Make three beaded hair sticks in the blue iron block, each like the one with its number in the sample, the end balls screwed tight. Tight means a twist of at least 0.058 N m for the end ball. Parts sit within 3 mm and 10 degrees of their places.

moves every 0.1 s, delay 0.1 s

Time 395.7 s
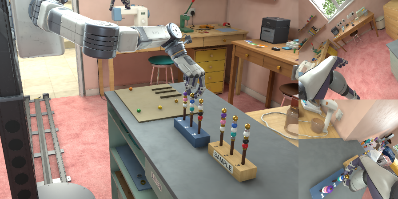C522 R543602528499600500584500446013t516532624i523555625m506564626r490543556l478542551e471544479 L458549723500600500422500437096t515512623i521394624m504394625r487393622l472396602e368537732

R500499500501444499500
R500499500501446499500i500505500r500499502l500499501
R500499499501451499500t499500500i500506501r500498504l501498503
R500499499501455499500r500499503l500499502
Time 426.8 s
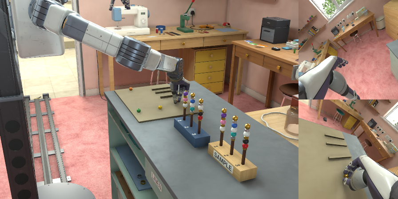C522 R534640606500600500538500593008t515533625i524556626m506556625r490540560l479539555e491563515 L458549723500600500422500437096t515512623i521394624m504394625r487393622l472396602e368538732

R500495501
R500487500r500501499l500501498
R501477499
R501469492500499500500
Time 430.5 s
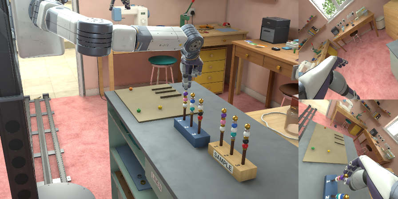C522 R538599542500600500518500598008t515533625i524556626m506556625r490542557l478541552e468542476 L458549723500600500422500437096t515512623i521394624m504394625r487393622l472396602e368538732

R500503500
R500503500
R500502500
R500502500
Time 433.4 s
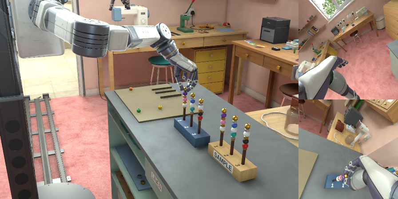C522 R537602542500600501599501487006t514534624i524556625m506556625r490543557l478541551e467542476 L458549723500600500422500437096t515512623i521394624m504394625r487393622l472396602e368538732

R501501500499564501500
R500501500499563501500
R500501500499556501500t503513496i497491497m500494497r500500499e531509539
R499500501499541501500
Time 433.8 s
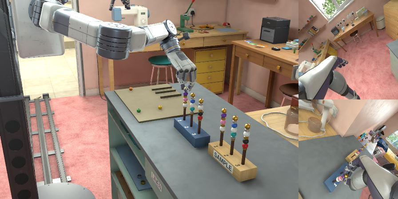C522 R538602542501600501559500419006t514534624i524556625m506556625r490543557l478541551e481548490 L458549723500600500422500437096t515512623i521394624m504394625r487393622l472396602e368538732

Rt502507498i499495498m500497498e512497516
R499501500500500501500t499500500i501500500m499500500r500500501
R500501499500478501500t500498500i501502500m500502500
R500501499500459501500t500496500i500504500m500504501
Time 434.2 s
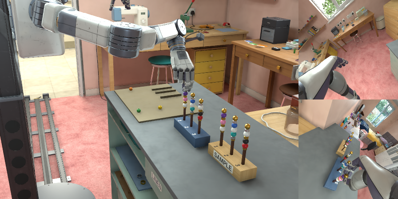C522 R538602542501600500528500404008t515533624i524557626m506556625r490543556l478541551e486548497 L458549723500600500422500437096t515512623i521394624m504394625r487393622l472396602e368537732

R500500500500447500500i500504499m500505500e473487465
R499500500500442500500i500503500
R499499500500441500500t500501500i500503500m500503500r500498502l500499503
R499500500500441500500t500501500r500498504
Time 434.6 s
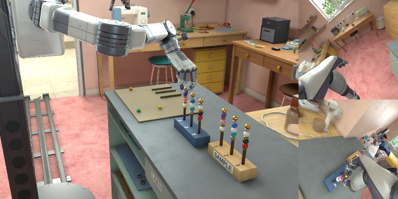C522 R538602542500600500578500437016t515530624i525561625m506561625r490543557l478541551e478544485 L458549723500600500422500437096t515512623i521394624m504394625r487393622l472396602e368538732

R500499500501442499500i499501500r500497504l501498506
R500499500501443499500r500499506l501500504
R500499499501447499500
R500499499501452499500l500500502
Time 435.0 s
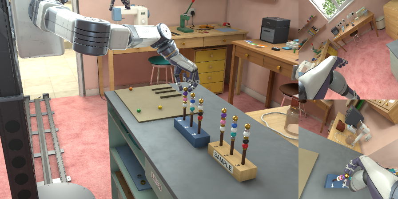C522 R537602542499600499600501508017t515531624i524563625m506563626r490539562l478539556e464540474 L458549723500600500422500437096t515512623i521394624m504394625r487393622l472396602e368538732

R501500499501457500500r500500502
R502499500501459500500
R502500500501459500500l501500501
R501499500501459499500
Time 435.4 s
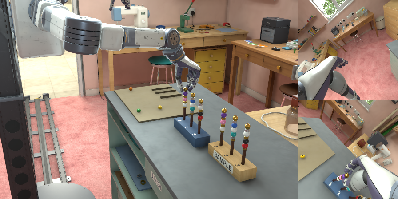C522 R537602542499600499579501562017t515531624i524563626m506563626r490540566l478539558e460539471 L458549723500600500422500437096t515512623i521394624m504394625r487393622l472396602e368538732

R500500500501463499500t500505500i500495500m500494500
R500499500500469500500e513501508
R500500500500480500500t500505500i500494500m500494500
Rt501500500i500494500m500499499
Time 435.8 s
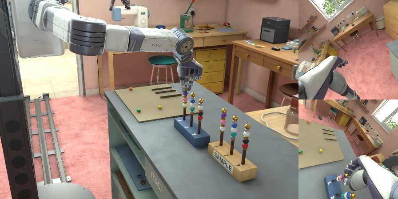C522 R537602542500600500541500591011t515533625i524560626m506559626r490540566l479540559e464540473 L458549723500600500422500437096t515512623i521394624m504394625r487393622l472396602e368538732

R500500500500503500500t501504498i500498499m500497498
R500500500500513500500t501510497i499497498m500495497r500501498l500500499
R500500500500523500500t501512496r500500497l500500497
R500500500500531500500
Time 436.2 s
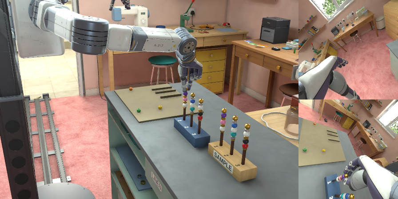C522 R538602542500600500537500593009t515533624i524557626m506558625r490540566l479540559e464540474 L458549723500600500422500437096t515512623i521394624m504394625r487393622l472396602e368538732

R499500500500537500500i499496499r500500497
R499500500500540500500t500509498r500500497l501501498
R499500501500541500500t500510497i499494498m500494498l501501498
R500500500500542500500t501512497r500500497l500501498
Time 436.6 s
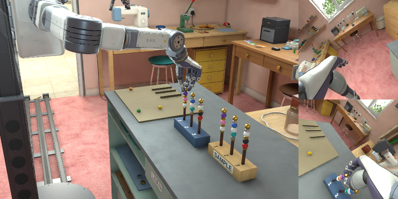C522 R537602542500600499575501566008t515535624i524558626m506558625r490540562l479540556e460539471 L458549723500600500422500437096t515512623i521394624m504394625r487393622l472396602e368537732

R501500500500545500500t501513496i499494498m499493497l500500498
R501500500500548499500t502513496m499493497r500501497l500500498
R501500501500552499500l500501498e526504517
R501500500500556500500r500501498
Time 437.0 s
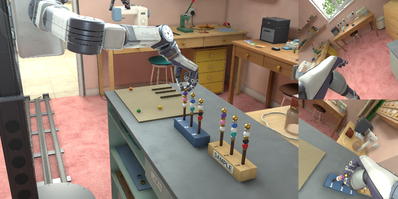C522 R537602542499600500597501523007t514535624i524557625m506558625r490540559l479541553e463540473 L458549723500600500422500437096t515512623i521394624m504394625r487393622l472396602e368538732

R501500500500558500500
R501501500500559501500
R501500500499559501500r500501499l500500499
R500500500499559501500
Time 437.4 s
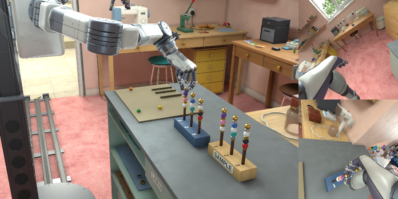C522 R538602542501600501584500445007t515535624i524557625m506558625r490541557l478542552e475543483 L458549723500600500422500437096t515512623i521394624m504394625r487393622l472396602e368538732

R499500501499552501500
R499500501499539501500r499502499e519504526
Rt501506498i499497499m500497499r500501500
R499500500500500501500t500499500i500499500m500499500r500499500
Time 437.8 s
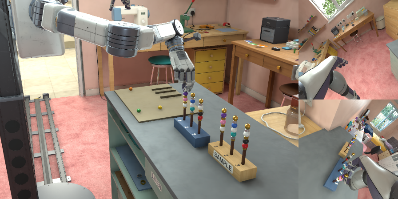C522 R538602542501600500532500405007t515535624i524557625m506558625r490542556l478542551e486547496 L458549723500600500422500437096t515512623i521394624m504394625r487393622l472396602e368538732

R500500499500479501500t500498500i500502500m500502500
R500500499500459500500t500496500i500504500m500504500r500499500e481490473
R500500499500446500500i500504500m500504500
R499500500500442500500
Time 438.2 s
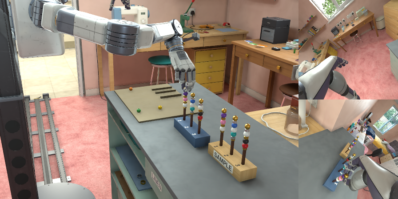C522 R538602542500600500542500409011t515533624i524559626m506559626r490541556l478542551e484545493 L458549723500600500422500437096t515512623i521394624m504394625r487393622l472396602e368538732

R499500500500440500500t501500500i500502500m500502500r500499502l501498502
R499500500500440500500r500499506l501498505
R500500500501442500500r500499505l500499504
R500500500501443500500l500499503
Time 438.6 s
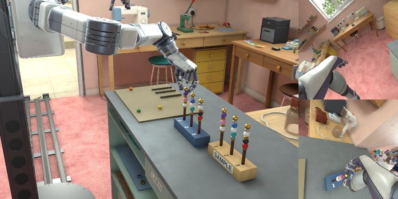C522 R538602542499600499596500471017t515531624i524562625m506563626r490540558l479540553e471541479 L458549723500600500422500437096t515512623i521394624m504394625r487393622l472396602e368538732

R500499500501447499500r500501504l500500503
R500499500501452499500
R501499499501457499500l500500503
R501500499501458500500r500500502
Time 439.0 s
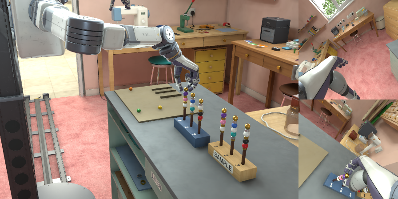C522 R537602542499600499592501539017t515531624i524563625m506563626r490541564l478539557e461539471 L458549723500600500422500437096t515512623i521394624m504394625r487393622l472396602e368538732

R501500499501459500500
R501500500501460500500l501500501e510499505
R501499500501463499500t500505500i500495500m500494500
R501499501501469499500
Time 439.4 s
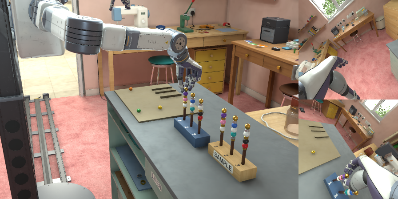C522 R537602542499600499560501580017t515531624i524563625m506563626r490541566l478539559e462539472 L458549723500600500422500437096t515512623i521394624m504394625r487393622l472396602e368538732

R500500500500479500500t500505500i499494500m500494500
Rt500499500i499494500m500499499
R500500500500497500500i500496500
Rt500507498i500498499m500496498
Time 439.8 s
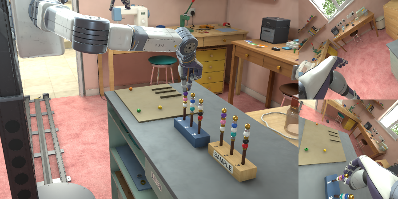C522 R538602542500600500533500594009t516533625i524557626m506558626r491541566l479539560e465540474 L458549723500600500422500437096t515512623i521394624m504394625r487393622l472396602e368538732

Rt500513496i499498498m500495498r499500497l500500497
R500501500500501500500t500512497
R500500500500508500500i499497498m500494498r500500497
R500500500500516500500i499496499r500500497l501501498
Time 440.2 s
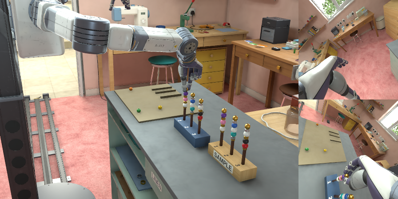C522 R538602542500600500533500595008t516535624i524557625m506558625r490541564l479539558e465540474 L458549723500600500422500437096t515512623i521394624m504394625r487393622l472396602e368538732

R500500499500527500500l501501498
R499501500500535500500r500500497l501501498
R499501500500540500500r500500497l500500498
R499501500500541500500t501511496m500493497l500500498
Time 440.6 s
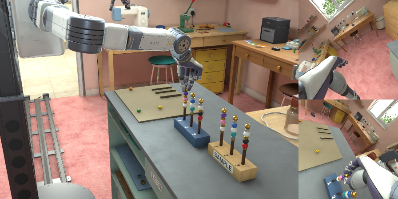C522 R538602542500600500559500580007t515535624i524556625m506558626r490541561l479540555e462539472 L458549723500600500422500437096t515512623i521394624m504394625r487393622l472396602e368538732

R500501500500540500500t501513496i499496498m500492497r500501497l500500498
R501501500500542500500i499495498m499492496l500501498
R501501500501546500500
R501501501501550500500r500501499l500501499e521503513
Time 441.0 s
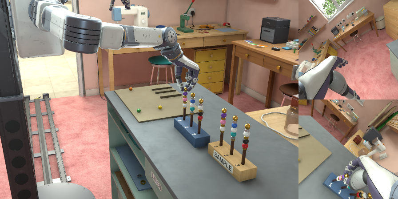C522 R537602542500600499592500540007t515535624i524556625m507558626r490541557l479541552e461539471 L458549723500600500422500437096t515512623i521394624m504394625r487393622l472396602e368538732

R501501501500554500500
R501500500499557500500
R501501500499558500500r499501499
R501501500500559501500
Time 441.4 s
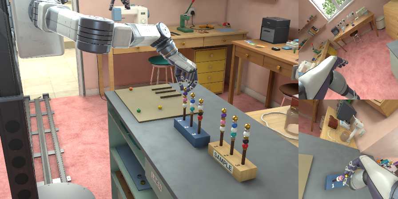C522 R537602542500600501596500473007t515535624i524556625m505558625r490542557l478542551e470540478 L458549723500600500422500437096t515512623i521394624m504394625r487393622l472396602e368538732

R500501500500560501500e539508542
R500500500500558501500
R500500501499547501500
R500501501499532501500t500510497i499497499m500494498
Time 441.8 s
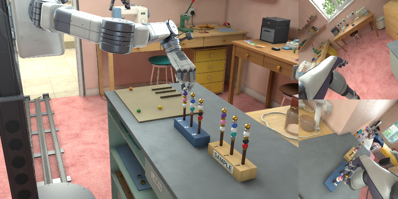C522 R538602542501600501551500414007t515535624i524556625m505558625r490543556l478542551e483544492 L458549723500600500422500437096t515512623i521394624m504394625r487393622l472396602e368537732

R499501500499511501500t500504499i500499500m500498499
R499501500500492501500t500499500i500501500m500501500
R499501499500470501500t500497500i500503500m500503500
R500501499500454501500t500496500i500504500m500504500e478490470
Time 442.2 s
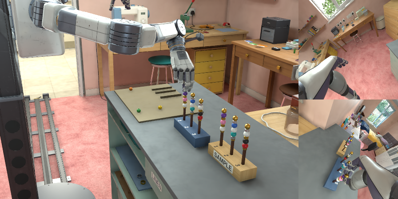C522 R538602542501600500531500405008t516534625i524557625m505559625r490543556l478542551e486545497 L458549723500600500422500437096t515512623i521394624m504394625r487393622l472396602e368537732

R500500499500444500500i500503500
R500499500500441500500i500503500r500500501l500500501
R499499500500440500500r500500503
R499500500500441500500r500499504l501498505
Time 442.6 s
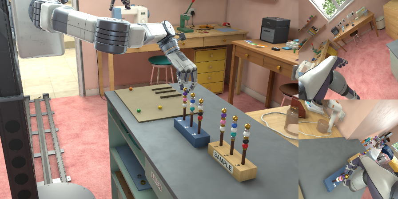C522 R538602542500600500576500435016t515531625i524561625m506562625r490543556l478542551e476542484 L458549723500600500422500437096t515512623i521394624m504394625r487393622l472396602e368538732

R500499500501442499500i500501500m501500500r501497504l500499503
R500499500501444499500r500498505l501497504
R501499500501449499500r500500504l501498503
R501499500501454500500r500501503l501499504
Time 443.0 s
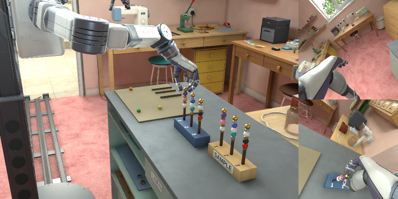C522 R537602542499600499599501515017t516530624i524562625m506562625r490540561l478540555e464540473 L458549723500600500422500437096t515512623i521394624m504394625r487393622l472396602e368538732

R501499499501458500500r500500502
R501499500501459500500r500500502
R501499500501460499500e507498503
R501499500501460499500t499505500i500496500m500495500r500500501
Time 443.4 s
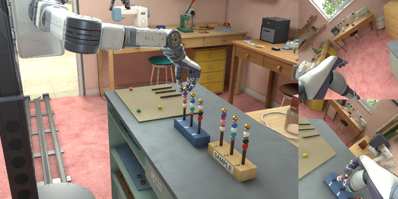C522 R537602542499600499575502566017t516530625i524563625m506562625r490541565l479539559e461539471 L458549723500600500422500437096t515512623i521394624m504394625r487393622l472396602e368538732

R501499500501466499500
R500501500501473500500t500506500i500495500m500495500
Rt500501500i500495500m500499500
Ri500495500
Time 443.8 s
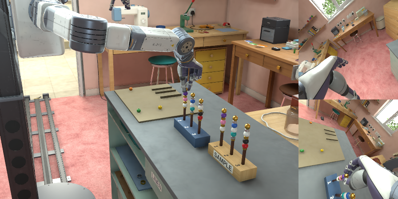C522 R537602542500600500542500591011t515533625i524559625m507559626r490541566l479539559e464539474 L458549723500600500422500437096t515512623i521394624m504394625r487393622l472396602e368537732

R500500500500507500500t500506498i499499499m500497498
R500501500500516500500t501512497i499498499m500495498r500500498l500501498
R500501500500526500500t501512496i499498498r500500497l501500497
R500500500500534500500t501511497m499495498l501500497
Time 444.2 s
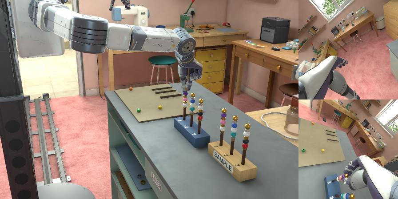C522 R538602542500600500539500592009t515534625i524557626m507558625r490541566l479539559e464539473 L458549723500600500422500437096t515512623i521394624m504394625r487393622l472396602e368537732

R500500500500539500500i499495498m499493497r500500497l501500497
R500500500500541500500t501512496r500500497
R500501501500541500500t501513496i499494498m500492497l500500498
R500500500500543500500r500500497l500500498
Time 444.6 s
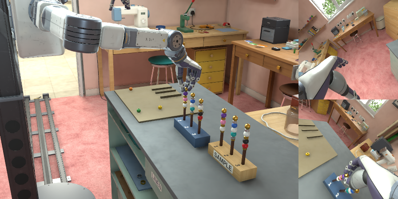C522 R537602542500600500579500562007t515535624i524558625m506558625r490540562l479539555e460538471 L458549723500600500422500437096t515512623i521394624m504394625r487393622l472396602e368537732

R501500500500546500500l500500498
R501500500500549500500r500501497l500501498e522502514
R501501501500553500500
R501500501500557500500
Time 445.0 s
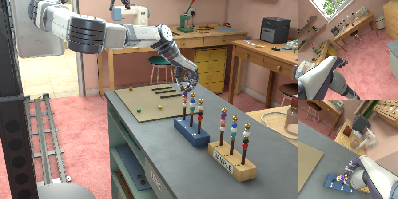C522 R537602542499600500600501508007t515535624i524558625m507558626r490541558l479540553e464539473 L458549723500600500422500437096t515512623i521394624m504394625r487393622l472396602e368538732

R501501500500559500500r499501498l500501499
R501501500499559500500
R500501500499559501500e538509541
R500501500499558501500
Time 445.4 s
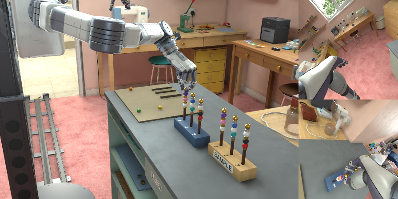C522 R538602542501600501579500439007t515535624i524557625m507558626r490542556l478541551e477542484 L458549723500600500422500437096t515512623i521394624m504394625r487393622l472396602e368538732

R500500500500547501500
R499501501500533501500t501510497i499495499m499494498r500501500l500501500
R499500500500511501500t500504499i500498499m500498499
R499501500499491501500t500499500i500501500m500501500r500499500l500499500e498495496
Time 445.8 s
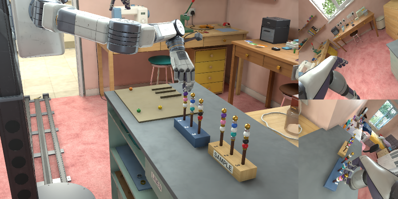C522 R538602542501600500529500404007t515535624i524557625m506558626r490542556l478541551e486545497 L458549723500600500422500437096t515512623i521394624m504394625r487393622l472396602e368537732

R500501499500469501500t500497500i500503500m500503500r500499500l500499500
R500500500500454501500t500496500i500505500m500504500
R500500500500444500500
R499500500500441499500i500501500m500503500r500500501l501500501
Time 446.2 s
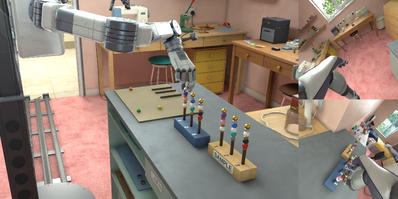C522 R538602542500600500555500417013t515532625i524560625m506561626r490541556l478541551e483543491 L458549723500600500422500437096t515512623i521394624m504394625r487393622l472396602e368538732

R499500499500440500500i499500500m500501500r500500502l501498503
R499500500500441500500r500499506l501499505
R500499500501443499500r500499504
R500499500501446499500l500500502
